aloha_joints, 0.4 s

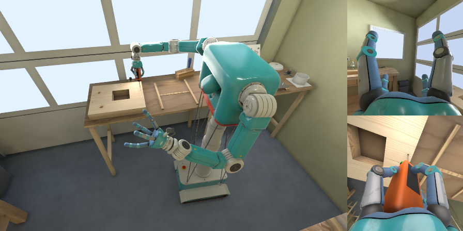R joints 48 60 -37 70 -108 91 35, 525 -471 208, 5 2 -100, -92 38 -3, 35, tips 0 -24 121, 25 0 120, 0 24 120, -24 0 121. L joints 5 11 3 117 -81 10 -121, 512 282 420, 82 -24 51, -55 -52 65, 126, tips 0 73 123, 73 0 123, 0 -73 123, -73 0 123. Torso joints 616. Base. Camera 448 718 910, -13 -70 -70, -99 16 3
[0.092, 0.194, 0.056, 2.043, -1.415, 0.176, -2.112, 1.00, 0.000, 0.073, 0.123, 0.073, 0.000, 0.123, 0.000, -0.073, 0.123, -0.073, 0.000, 0.123, 0.839, 1.042, -0.652, 1.216, -1.879, 1.589, 0.608, 0.28, 0.000, -0.024, 0.121, 0.025, 0.000, 0.120, 0.000, 0.024, 0.120, -0.024, 0.000, 0.121, 0.616, 0.000, 0.000, 0.000]

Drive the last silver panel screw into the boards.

[0.099, 0.201, 0.046, 2.037, -1.426, 0.164, -2.101, 1.00, 0.000, 0.073, 0.123, 0.073, 0.000, 0.123, 0.000, -0.073, 0.123, -0.073, 0.000, 0.123, 0.818, 1.023, -0.664, 1.183, -1.887, 1.561, 0.601, 0.16, 0.000, 0.007, 0.102, -0.017, 0.000, 0.091, 0.000, -0.017, 0.091, 0.017, 0.000, 0.090, 0.615, 0.000, 0.000, 0.000]
